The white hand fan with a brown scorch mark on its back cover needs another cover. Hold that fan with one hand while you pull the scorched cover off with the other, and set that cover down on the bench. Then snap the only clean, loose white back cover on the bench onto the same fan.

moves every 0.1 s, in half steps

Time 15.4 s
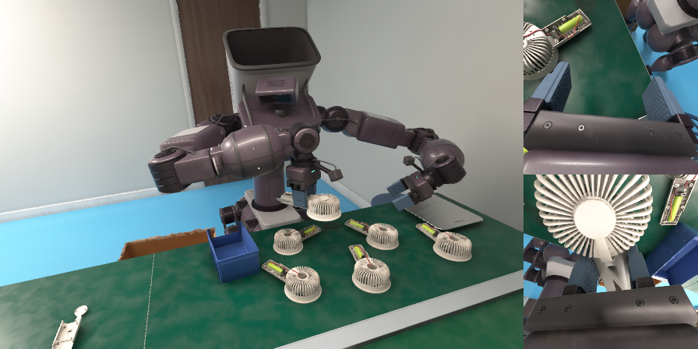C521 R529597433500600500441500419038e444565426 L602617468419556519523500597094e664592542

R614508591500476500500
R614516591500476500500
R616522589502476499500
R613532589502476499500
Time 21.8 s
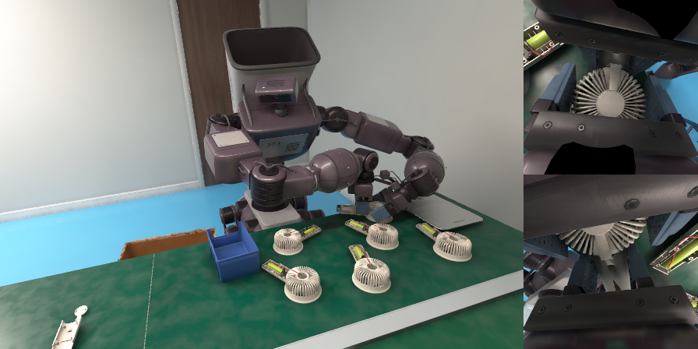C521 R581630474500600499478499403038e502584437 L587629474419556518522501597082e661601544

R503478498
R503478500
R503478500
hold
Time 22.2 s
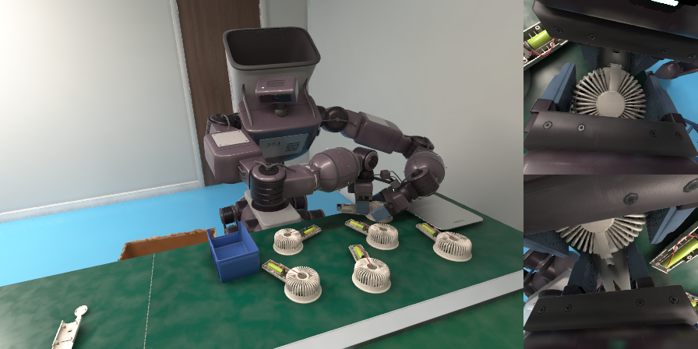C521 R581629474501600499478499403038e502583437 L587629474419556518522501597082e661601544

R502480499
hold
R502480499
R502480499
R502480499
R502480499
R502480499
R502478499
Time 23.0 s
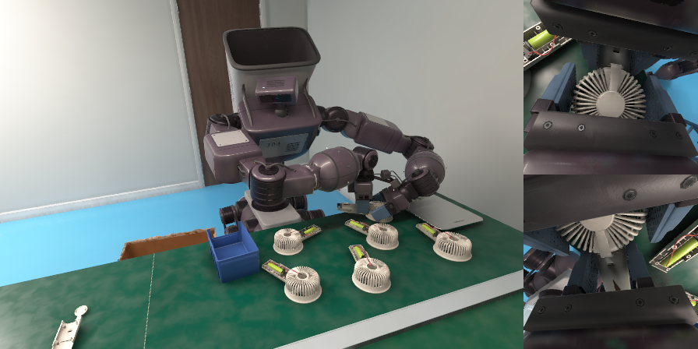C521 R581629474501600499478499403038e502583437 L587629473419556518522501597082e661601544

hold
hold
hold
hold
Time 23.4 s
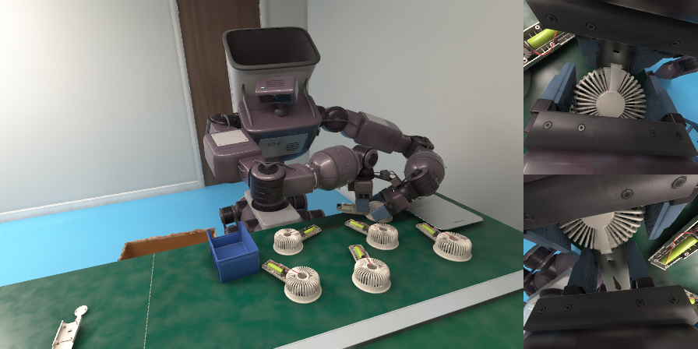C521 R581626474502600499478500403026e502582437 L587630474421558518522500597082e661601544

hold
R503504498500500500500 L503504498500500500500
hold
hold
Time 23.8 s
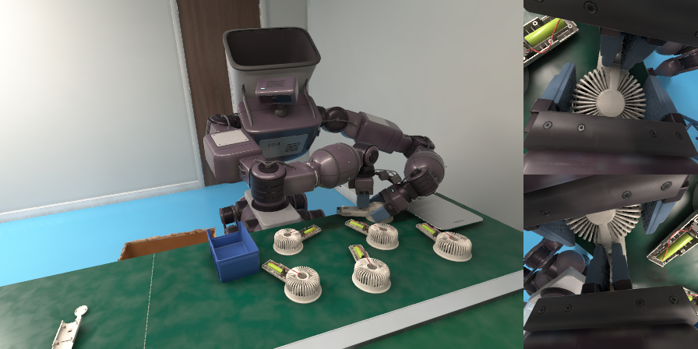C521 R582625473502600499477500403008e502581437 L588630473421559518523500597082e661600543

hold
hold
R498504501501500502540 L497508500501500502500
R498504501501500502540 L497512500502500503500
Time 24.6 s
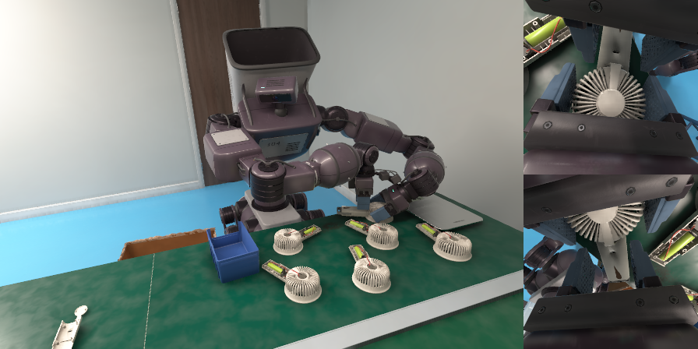C521 R581625474502600500477500403048e502581437 L587630473421559519523500597082e661600543

R498518497502502503500 L493528501
R498516497
R499510498
hold
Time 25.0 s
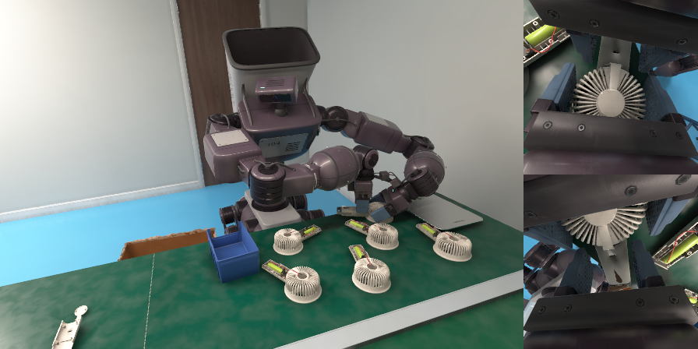C521 R581628474500600501476501403052e502583437 L587630473421559518523500597082e661601543

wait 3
R502502496
R505502493
hold
R503502495
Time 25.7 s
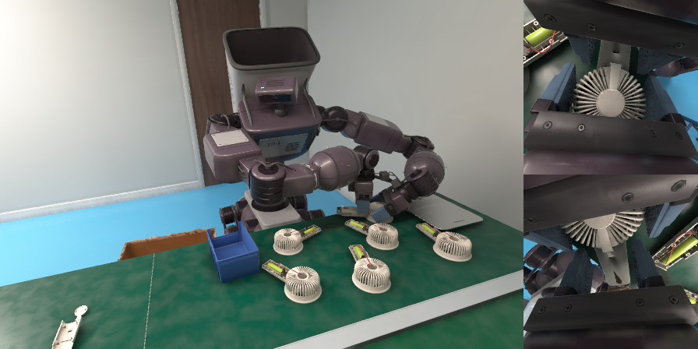C521 R581628473500600501476501403052e502583437 L587630473421558518522500597082e661601543

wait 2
R500510497500500503497
R500520497
R500524497501498502500
R500522497
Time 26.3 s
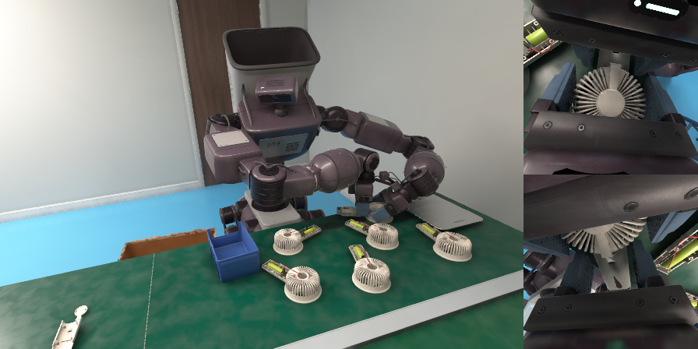C521 R581631473499600501477500403049e502584437 L587630473421558518522500598082e661601543

R502512496501500502500
R502506496501500502460
R502502496500500500460
R500502497500500500461
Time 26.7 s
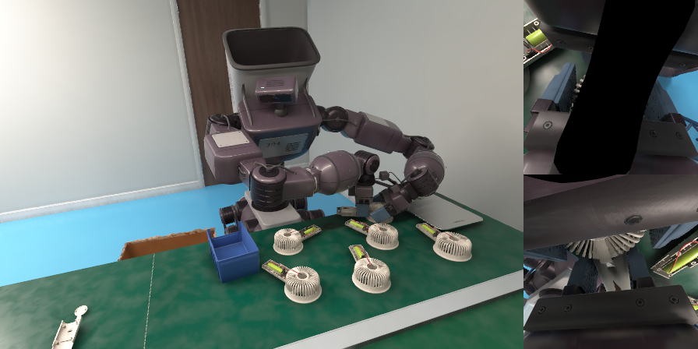C521 R581632473499600501477501403038e502585438 L587630473421559518522500598082e661601543

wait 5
L494530502
R502500499 L494532502
R503498498 L494534502
R503494498 L494536502
R503492498
R503490498502500499500
R503486498
hold
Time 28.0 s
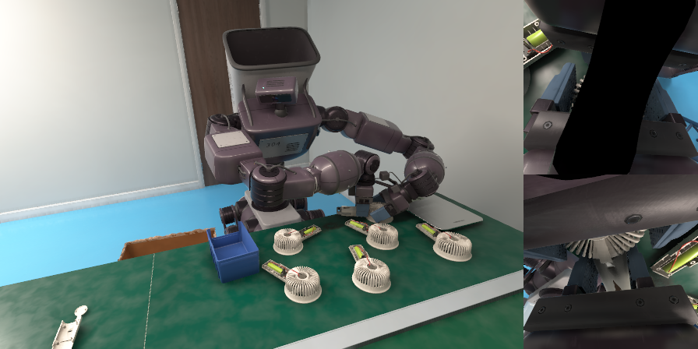C521 R581632473498600501477501403038e502585438 L587630473420558518522500598082e661601543

R503486498
R503486498
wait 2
R503486498
hold
R503484498
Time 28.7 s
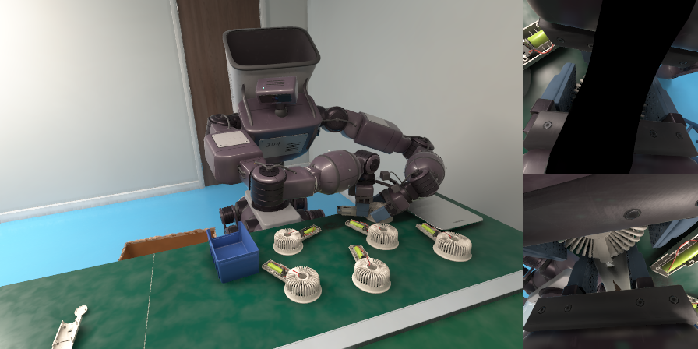C521 R581631473498600501477501403038e502584437 L587630473420557518522500598082e661601543

R503484498
R503482498
hold
hold
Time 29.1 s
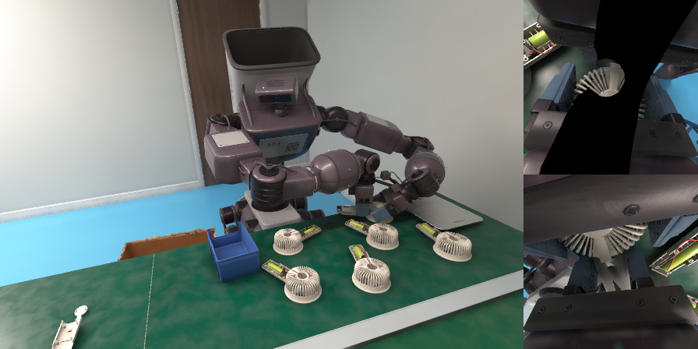C521 R581631473498600501477501403038e502584437 L587630473419556518522500598082e660601543

hold
R503484498 L492540503
R503484498500500500500 L491540505
R503482498
L488540504
R503482498
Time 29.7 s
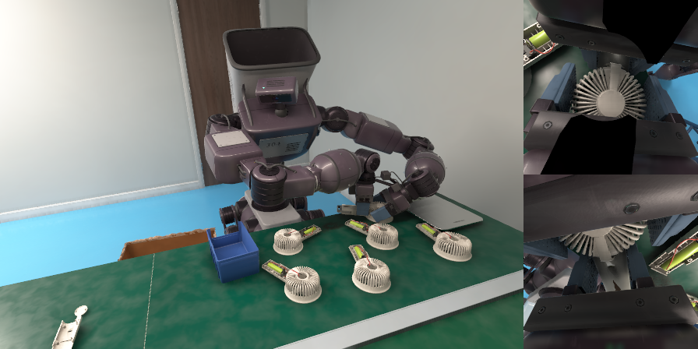C521 R581631473498600501478501403038e502584437 L587630473419556518522500598082e660601543

hold
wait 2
R503482498 L487540506501502502500
R503482498501500502500
R503480498 L485540507
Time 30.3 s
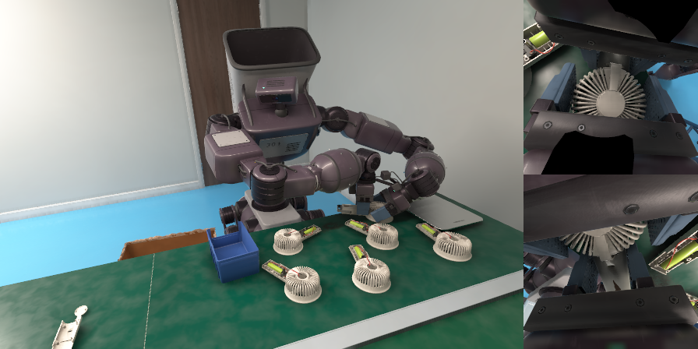C521 R581630473497600501478501403038e502584437 L587629473419556518522500598082e661601543

L484540505
R503482498
R503482498
R503482498503500500500
R503464498
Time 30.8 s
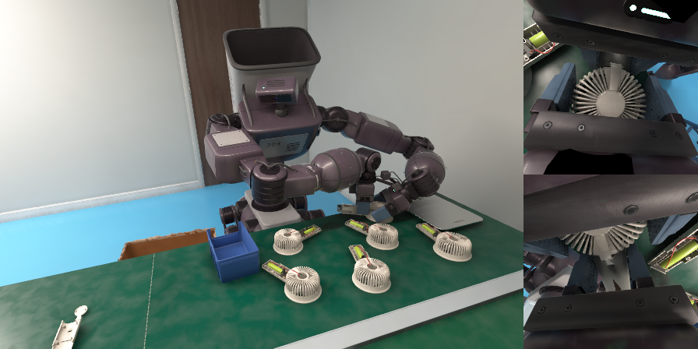C521 R581630473497600502478501403038e503583437 L587629473419556518522500598082e661601543

hold
hold
R499524498
R502502496500500500500 L502504496500500500500
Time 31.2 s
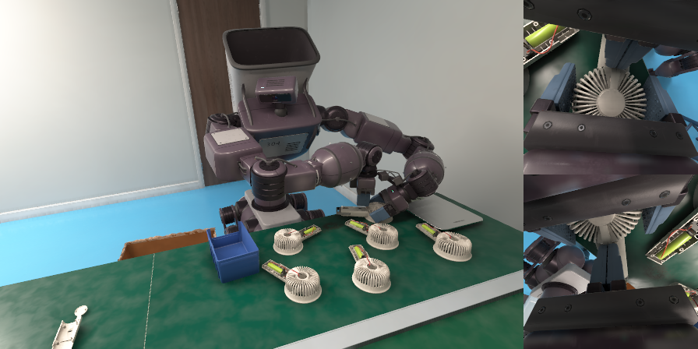C521 R581625473498600502478501403000e503581437 L587630473421559518522500597082e660601543

hold
hold
L498504501
hold
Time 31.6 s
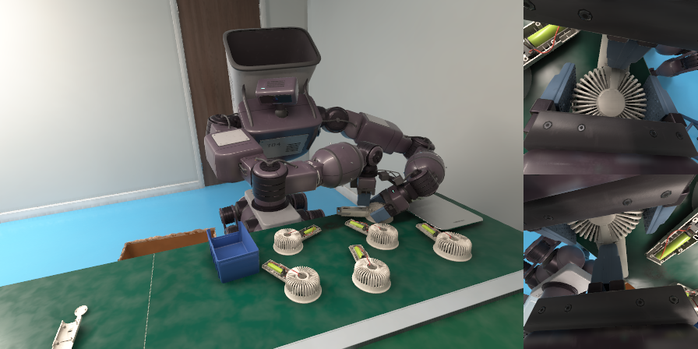C521 R582624473497600502478502403000e503581437 L587630473421559518522500597082e661601543

R500504500500500500540
R500504500500500500540 L498508501
R500504500500500500540 L497512502
R500504500500500500540 L496516501
R498504501500500500540 L494520502
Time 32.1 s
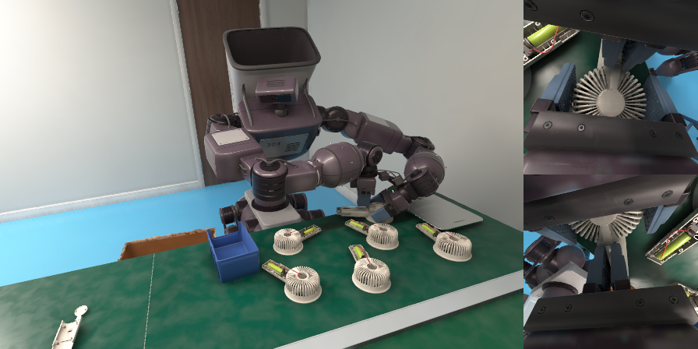C521 R582624473497600502478502403006e503580437 L587630473421559518522500597082e660601543

R497508500498500497539 L492524503
R496512501498500494500 L492528503
R496514501498500494500 L490532503
R496514501498502497500 L490534503
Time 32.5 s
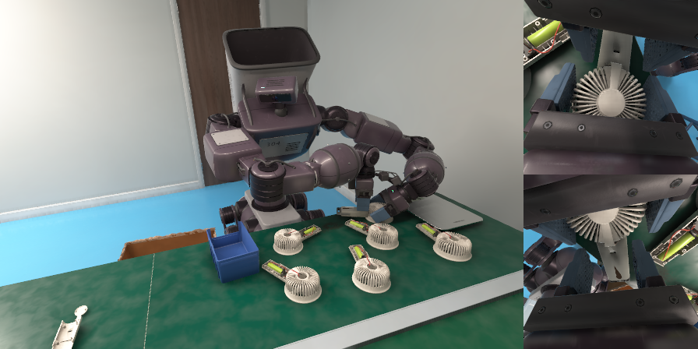C521 R581626474500600501478501402052e502581437 L587630473421559518522500597082e660601542

L490536503
hold
hold
R502510496500500500497
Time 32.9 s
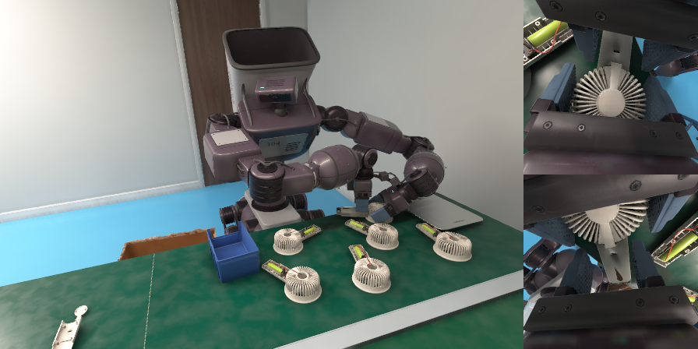C521 R580627474501600500477500403052e501582437 L587630473421559518522500597082e660601542

R502516493501500502500
R502520493
R502516493500502503500
R501510494
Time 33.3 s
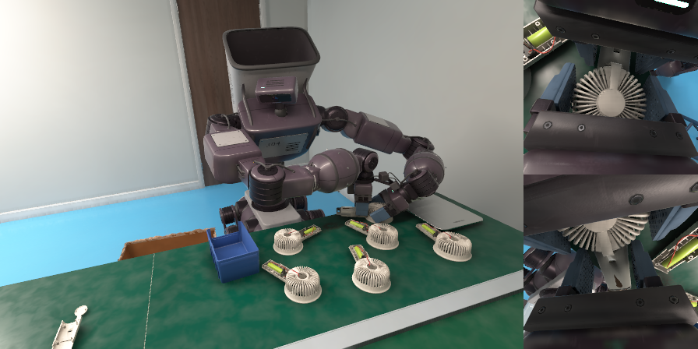C521 R580630473500600501477500403049e501584437 L587630473421559518522500597082e660601542

R501502494500500500460
R502500496500500500460
R503500498500500500461
hold
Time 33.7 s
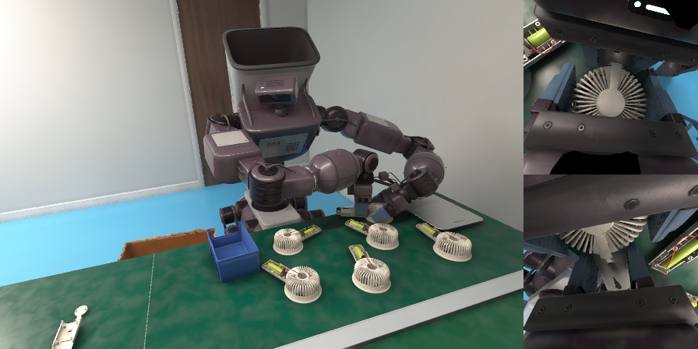C521 R580631473499600500476500403038e501584437 L587630473421559518522500597082e660601542

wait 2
R503498498 L490536503
R503496498
R503494498 L488538504
R503492498
R503490498 L488540504
R503488498
R503486498
R503484498
hold
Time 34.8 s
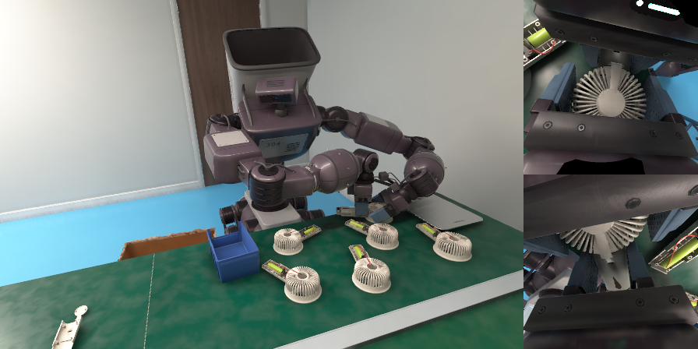C521 R580631473499600500476500403038e501584437 L587630473421559518522500597082e660601542

hold
hold
hold
R502504496500500500500 L502504496500500500500
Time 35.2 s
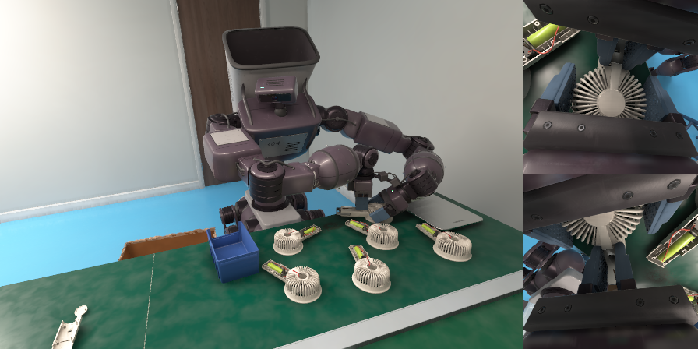C521 R580627473500600499476500403014e502582437 L587631473422560518522500597082e660601542

hold
hold
hold
hold
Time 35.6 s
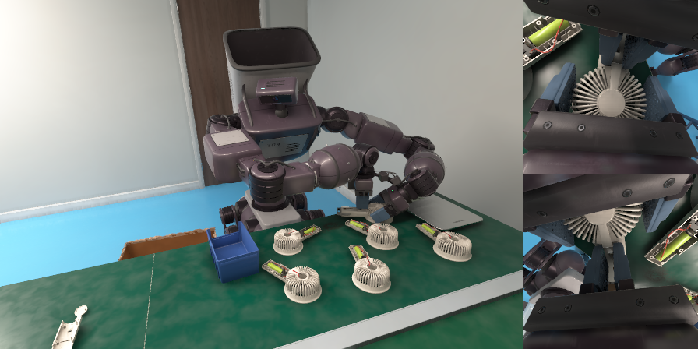C521 R581626472501600499476499403011e502581436 L587630472422560518522500597082e661601542

R497516500502500503540 L498508501
R497520500502500503540 L498514501
R497520500502500503540 L497518502
R497520500502500503540 L495520504
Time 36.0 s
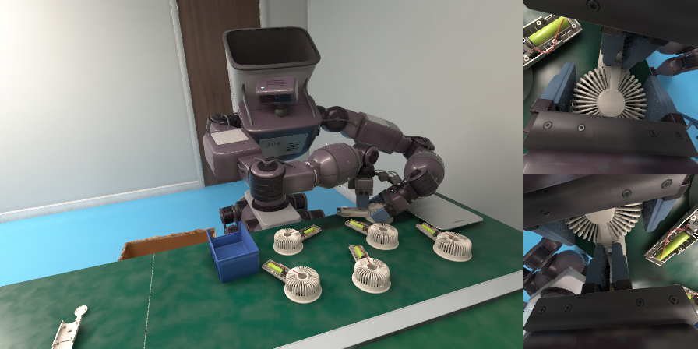C521 R581625472501600499476499403013e502581436 L587630472422560518522500597082e660601542

R496522501502500503539 L492526503
R496512501503500500500 L492530503
L491534505
L489536506
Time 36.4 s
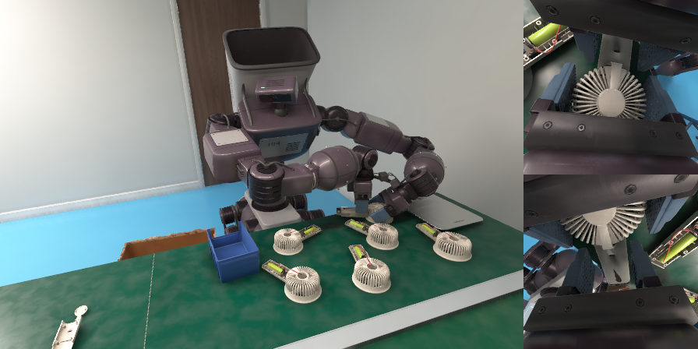C521 R580628473500600500476500403052e501582436 L587631472422560518522500597082e660601542

L489538506
hold
hold
hold
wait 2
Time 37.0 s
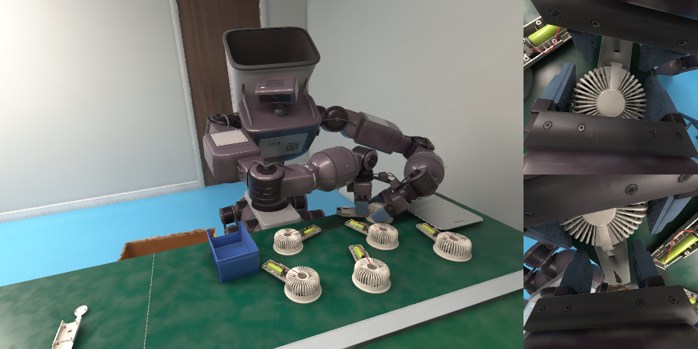C521 R580628473500600501476501403052e501583436 L587631472422560518522500597082e660601542

R502508496500500500497
R503516495
R503518495500500503500
R503512495
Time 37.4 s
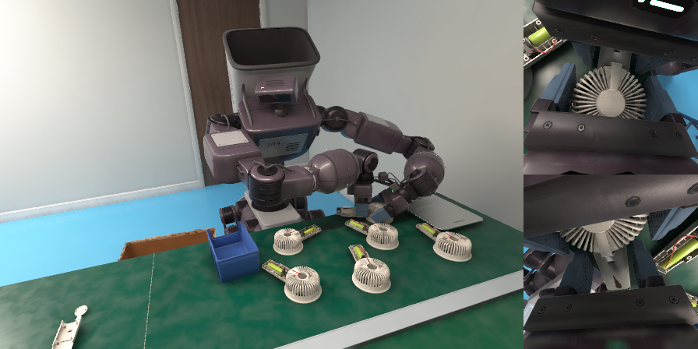C521 R580631473499600500476500403049e501584437 L587631472422560518522500597082e660601542

hold
R502504496500500500460
R500502497500500500460
R500502497500500500461
hold
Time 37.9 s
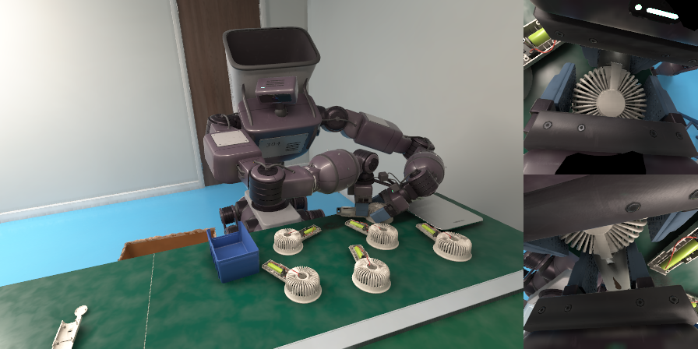C521 R580631473499600500476500403038e501584437 L587631472422560518522500597082e660601542

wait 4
R500500497
hold
R500496497
hold
R501494502
R504494505500498500500
R505494509500496500500
R506494513500494500500
R505494516
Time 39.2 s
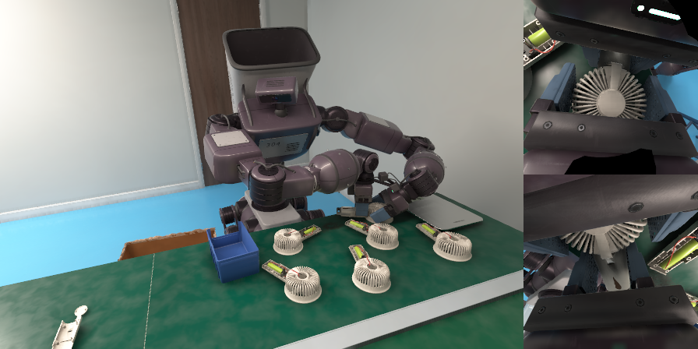C521 R580631473499600499477499403038e502584437 L587631472422560518523500597082e660601542

R505494516502494499500
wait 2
R508494519
R507494522
R510494525503490498500
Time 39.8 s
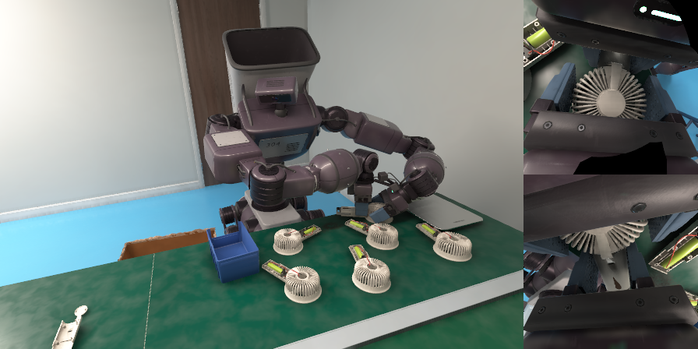C521 R580631473499600499476499403038e502583437 L587631472423560519524500597082e660601542

R509492528
hold
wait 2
R508496517503490498500
R506498508503494498500
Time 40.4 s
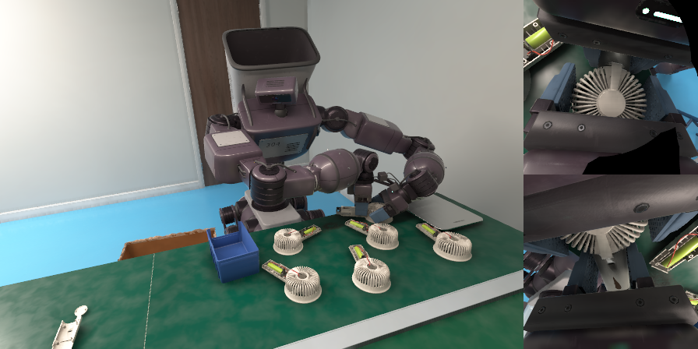C521 R580631473498600499475498403038e502583437 L587631472423560520525500597082e660601541

R504500502503496498500
R503502495503498498510
R502502493503498498507
hold
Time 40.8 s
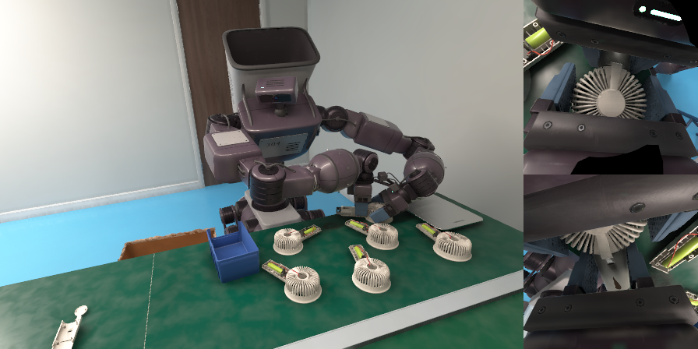C521 R580631473499600499475499403038e502584437 L587631472423560520525500597082e660601541

hold
hold
hold
hold
R503506498
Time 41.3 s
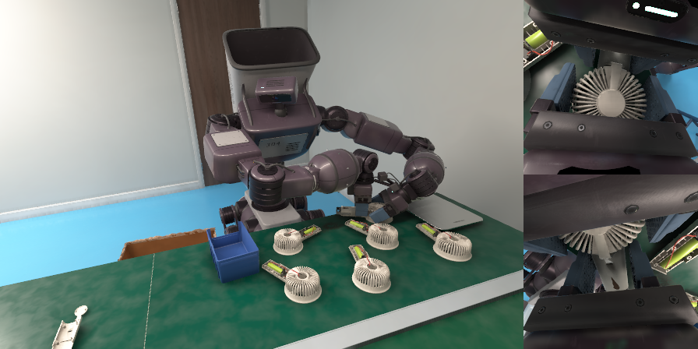C521 R580631473499600500476500403045e501584437 L587631472423560520525500597082e660601541

R503508498502500499500
hold
hold
R500504497
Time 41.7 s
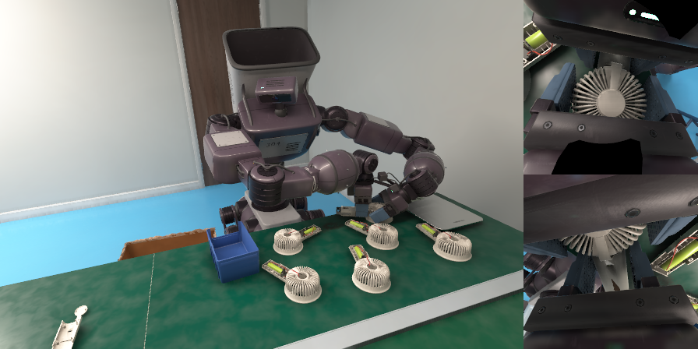C521 R580631473500600500476500403045e501584437 L587631472423560520525500597082e660601541

R500504497500500500460
R502504496500500500460
R503504498500500500460
R502504496500500500460
